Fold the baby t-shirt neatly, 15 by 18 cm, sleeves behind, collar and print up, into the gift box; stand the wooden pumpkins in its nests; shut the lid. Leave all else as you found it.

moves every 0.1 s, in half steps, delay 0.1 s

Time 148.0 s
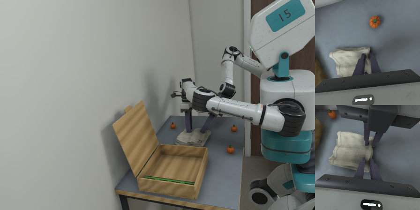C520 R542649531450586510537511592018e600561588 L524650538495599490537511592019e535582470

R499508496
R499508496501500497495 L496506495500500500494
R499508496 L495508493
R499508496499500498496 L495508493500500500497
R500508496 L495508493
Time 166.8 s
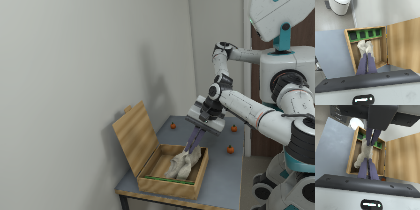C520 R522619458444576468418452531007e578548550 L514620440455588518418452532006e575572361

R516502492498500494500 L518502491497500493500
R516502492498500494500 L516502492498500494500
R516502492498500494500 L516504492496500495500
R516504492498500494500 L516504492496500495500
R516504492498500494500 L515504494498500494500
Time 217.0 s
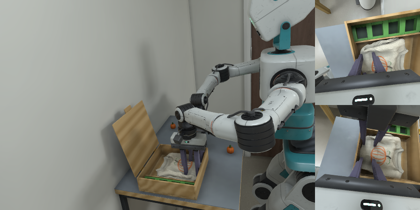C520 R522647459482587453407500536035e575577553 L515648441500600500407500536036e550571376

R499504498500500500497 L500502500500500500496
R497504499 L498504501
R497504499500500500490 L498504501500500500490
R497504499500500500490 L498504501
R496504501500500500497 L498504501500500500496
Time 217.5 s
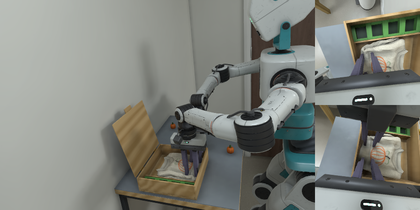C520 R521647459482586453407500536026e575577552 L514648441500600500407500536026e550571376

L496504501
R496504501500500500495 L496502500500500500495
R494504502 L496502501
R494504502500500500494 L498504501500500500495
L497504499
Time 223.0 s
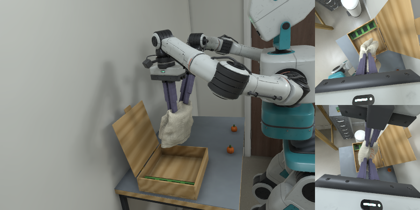C520 R516581469466584458425501566008e580541557 L503582454502600499425502566007e541542395

R509496512499530496500 L495496527497530499500e493480528
R509496514499532496500 L496498529497532499500e492482531
R509498514497532497500 L498498529497532499500e494480530
R509498514497532499500 L498498529497532499500e493482533
R509498514497532497500 L499498530497532499500
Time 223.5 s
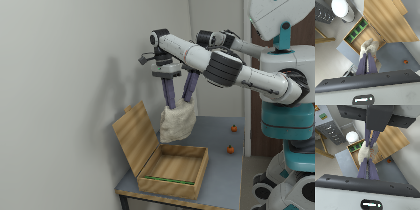C520 R518580472457584468447505585008e584535558 L503581462503600496448505585007e539535403

R509500512497532497500 L500500530497530499500
R509500512497530497500 L500500530497530499500e495486532
R508500510499528498500 L502498527497528499500e501478532
R508498510499526498500 L502498527497526499500e500484528
R508500510497526499500 L503500525497526499500
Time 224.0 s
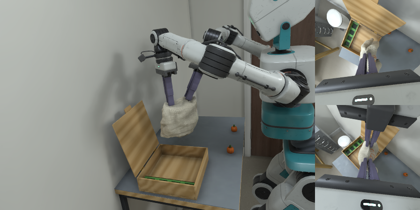C520 R521580475451585480474508596007e587529557 L503581470502600492474508596007e538532411

R506500511497524499500 L503500525498524501500
R505500509497522499500 L505502524498522501500
R507502508496522500500 L505502524496522500500
R506504511496524500500 L505502524496524500500
R504502511497524499500 L505502526498524501500
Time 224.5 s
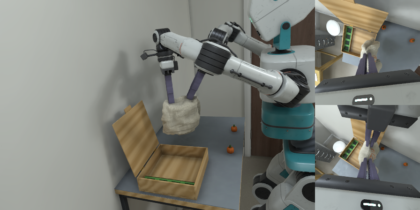C520 R522580478448585488496511599007e589525554 L504581477501599488497512599007e537530418

R507502508497522499500 L506502523498522501500
R507502508497520499500 L506504523497522499500e504488522
R505504509497520499500 L506504523497520499500e508480522
R503504509496522500500 L506502523496520501500
R503504509496522501500 L508504522496522501500
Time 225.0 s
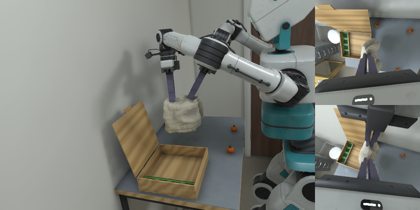C520 R524581481447585497518514597007e590522551 L506582484498599486518514597007e537528425

R506504511498520501500 L508506522498520501500
R505506509497520499500 L508504522498520501500
R505506509496518500500 L507504519496518501500
R502504506498510501500 L504504511498512501500
R501500502
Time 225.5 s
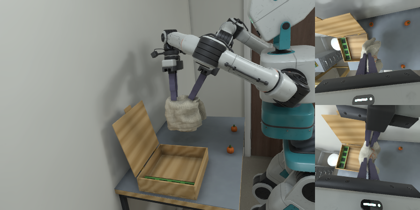C520 R525582483447585504535517592007e591521549 L508584489494598483535518592007e537527430

hold
hold
hold
hold
hold
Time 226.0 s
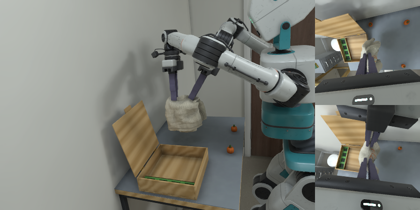C520 R525582483447585505535517592007e591521549 L508584489494599484536517592007e537528430

hold
hold
hold
hold
R507502514 L507500514
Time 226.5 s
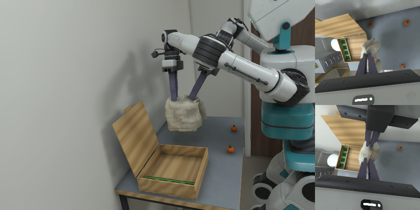C520 R525582483447585505535517592007e591521549 L508584489494599484536517592007e537528430

R514502527502502499500 L515502529503498501500
R514504533504502499500 L518506536504498500500
R513508534506500498500 L515508535506500498500
R513510534506500498500 L513510534506500498500
R515510535506500498500 L513510536506500498500
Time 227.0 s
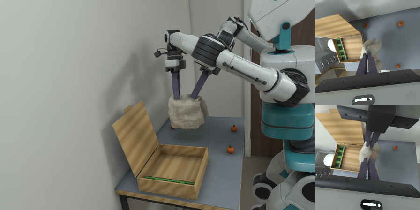C520 R529584491448585507536514592007e593520554 L511585497495599487535514593007e536528434

R515508535506500498500e512492521 L515508535506500498500
R513508536506500498500 L515508535506500498500
R513510536506500498500 L514510537506500498500
R514510537506500498500 L514510537506500498500
R514510537506500498500 L514510537506500498500
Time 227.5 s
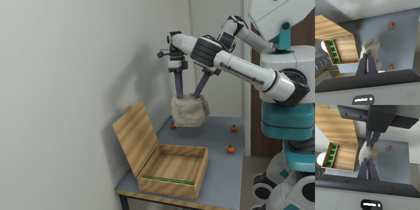C520 R533587501449585512536509593007e595518561 L515588507497600492535509593007e536529440

R516510537507502497500 L514510537506500498500
R517510539507502495500 L517512539506500498500e504500522
R515510539505500496500 L517510539507500497500
R515512541506500498500 L515510541507500497500
R515512541507500497500 L515510541507500497500
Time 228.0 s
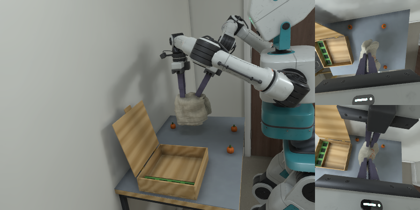C520 R537589511451586516536503593007e598518568 L520591518499600498535502593007e536530446

R517510541507500497500 L516510543507500497500
R518510542507500497500 L516512543507500497500
R517512547507500497500 L519512546508500499500
R517512547509500495500 L520512548510500498500
R520512548509500495500 L519512551509500497500
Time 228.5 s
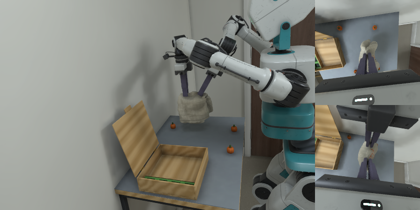C520 R542593524453586522536495593007e602519575 L525594530501600505536495593007e537532453

R521512550509502497500e519496523 L518512549509500497500
R520512552511502496500e519496523 L521512552509500497500
R519512551511500494500e518500525 L521512552511500496500
R519514551509500495500 L520512552511500496500
R521512550509500497500 L519512551509500497500
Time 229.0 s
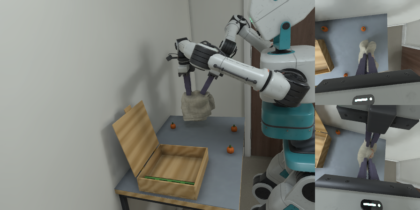C520 R547596538457585530536485592007e607519582 L530597545505599514535485592007e537536460

R521512550509500497500 L521514550509500497500
R518512549509502495500 L518512549509500497500
R517514547509502495500 L517512545509500497500
R518514542509500497500 L516514543509500497500
R517514539507500497500 L515514541508500499500
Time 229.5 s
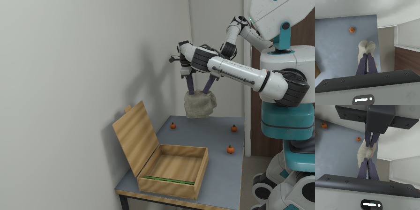C520 R552600551461584537535476591007e612521589 L535601558509597522534476591007e539540468

R514512537507500497500 L514512537508500499500
R513514536507500497500e514502514 L513512536507500497500
R513514534506500498500e516502513 L513514534506500498500
R514512533506500498500 L515514535506500498500
R513512534506500498500 L513512534506500498500
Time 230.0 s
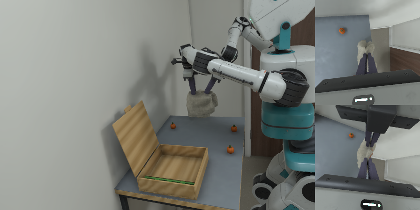C520 R556604561462583542534470589007e616522594 L539605568511595528534470589007e541544474

R511514530506502498500 L511512530506500498500
R510514526504502499500 L510514526
R507514519504500499500 L507514519504500499500
R504516511 L504516511
R501516502 L501518502
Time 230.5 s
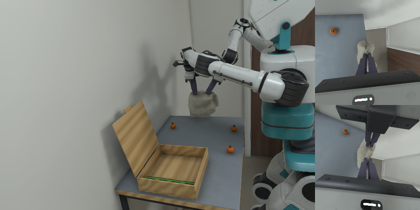C520 R559607568464581546534466588007e618524598 L542609575512594532534466588007e543547479

R499518496 L499518496
R496520489 L496518489
R494520485 L494520485
R493520481498500501500 L491522482498500501500
R492522479 L492522479
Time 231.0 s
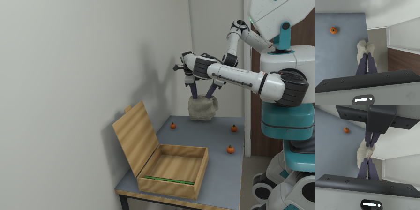C520 R558613566464581546534466588007e614526596 L541614573512594532533466588007e541549477

R492524479498500501500 L495522481498500501500
R492524479e475504484 L492524479498500501500
R492522479496500501500e479504484 L492524479498500501500
R492524479 L490524478498500501500
R492524478496500501500 L492524478496500501500
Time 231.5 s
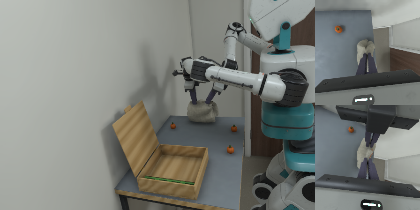C520 R556619560463582544535468588007e607528592 L539620567511595530534468589007e538551473

R491526476496498501500 L491526476494500502500
R490526474494498502500 L490526474494500502500
R490526474494500502500 L490526474494500502500
R490526474494500502500 L490526474494500502500
R490526474494500502500 L490526474494500502500
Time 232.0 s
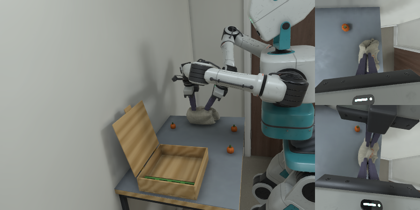C520 R553626553462583540535473590007e600533588 L536628560510596525534473590007e535553469

R488524474494500502500 L490524474494500502500
R490524474493500503500 L488524474494500502500e497498491
R491522476493500503500 L491524476494500502500
R492520479494498502500 L492520479494500502500
R493518481494500502500e487508488 L492518479493500503500
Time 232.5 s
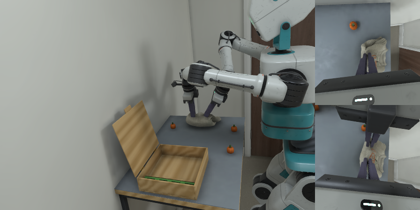C520 R550633546460584535535479591007e594538585 L534634553508598521535478591007e534553466

R493520481494500502500 L492518479493500503500
R493518481494500502500 L493518481494500502500
R493516481494500502500 L493518481494500502500
R493516481493500503500 L493516481494500502500
R494516483493500503500 L494516483494500502500
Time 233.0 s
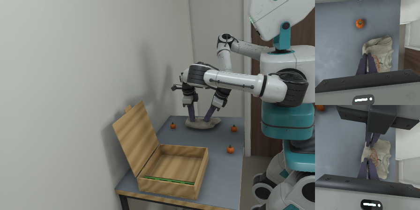C520 R549638541458585531536484592007e591541583 L532639548505599515535484592007e533554466

R494516485493500503500 L494514483493500503500
R494514485494500502500 L494514483493500503500
R494512485494498502500 L493514486493500503500
R494512485493498503500 L494514485493500503500
R495514487493500503500 L495512487494500502500
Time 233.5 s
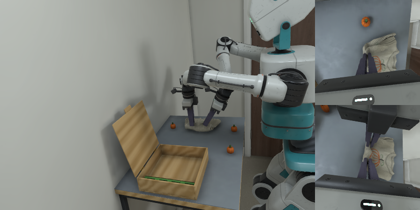C520 R547642537456586525536491593007e589545583 L530644543503600508535491593007e533555466

R495510487494500502500 L496510489494500502500
R497506493496500501500 L497506493
L499502498498500501500
hold
hold
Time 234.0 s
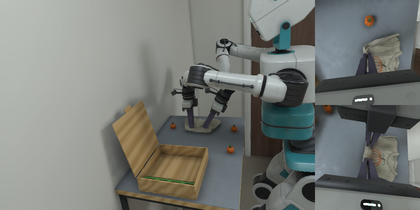C520 R546644535455587522536495593007e589547583 L529645542502600505535495593007e533555467

R500502500500500500507 L502502499500502500507
R500504500500500500514 L502504499500502500514
hold
R500502500
hold
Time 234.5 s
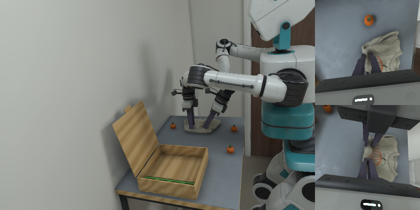C520 R546645535455587522536495593012e588548583 L529646541502600505536495593021e533555467

hold
hold
R500500500500500500506 L500500500500500500506
hold
L500502500
hold
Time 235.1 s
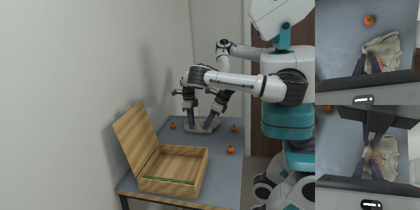C520 R546645535455587522536495593027e588548583 L529646541502600505536495593027e533555467

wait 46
R500500500500500500504 L500500500500500500504
hold
R500500500500500500506 L500498500500500500507
R500494500 L500494500
R502486499500500500509 L500486500
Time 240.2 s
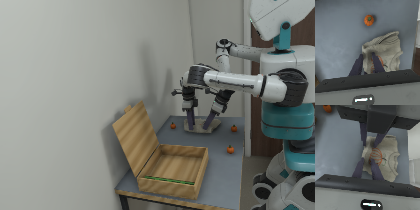C520 R546645535455587522536495593029e588548583 L529646541502600505536495593034e533555467

R504478500498500501500 L501476502499500503500
R507470502e514478510 L501470504500500504504
R507468502498500501500e515474507 L501468504500500504500
R507470502498500501500e516478509 L501470502498500505500
R510476503498500501500e515484512 L501476504498500505500
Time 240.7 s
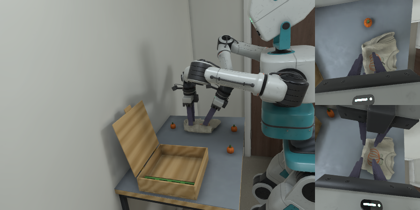C520 R548637535454587521536497593036e591543585 L529639542499600504536497593038e534551467

R512482504496500501503 L503482507500500504500
R514492508 L504490511500500506500
R518498513497500497500 L508498516500500506500
R523500521498500494500 L512502526501500508500
R528500528498500494500 L514500533503500507500
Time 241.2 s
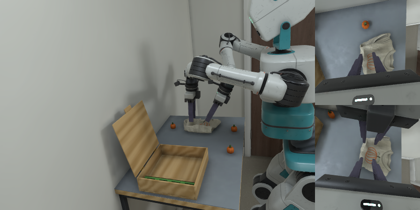C520 R552634537455587518536499593039e596541590 L531635545493600504536499593038e537548470

R531500531495500493500 L517500539503500507500
R530500534495500493500 L517500539501500508500
R527500533498500494500e536494529 L517500534500500506500
R522502526499500496500 L516500530502500506500
R517504522 L512502526
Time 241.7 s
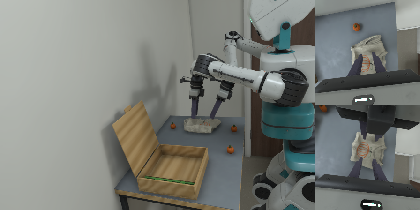C520 R560634546460590515536500593039e606540599 L535635555486599505536501593038e542548479

R514506520 L508506522
R513510519 L508510521501500502500
R513514517 L509514518
R509518514 L509518518
R509522514 L506520517503500501500
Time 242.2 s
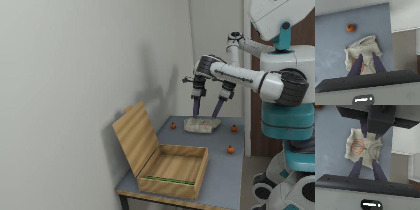C520 R563637551460590515536500593039e611542604 L538638561484599505536501593038e546551484

R507524512 L506522515
R505522509 L504520511
R504514505e497504499 L503514507
R501504502
hold
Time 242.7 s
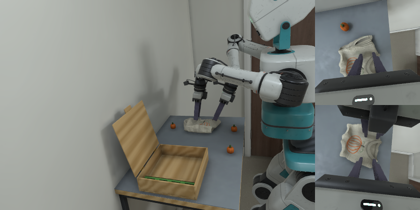C520 R565642553460590515536500593039e612546606 L539643564484599506536500593038e548555488

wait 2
R500500500
R500504500 L500504500
R500510500 L498510501
R500514500 L498514501e497518503
R502516499499502498500 L498516501e496520501
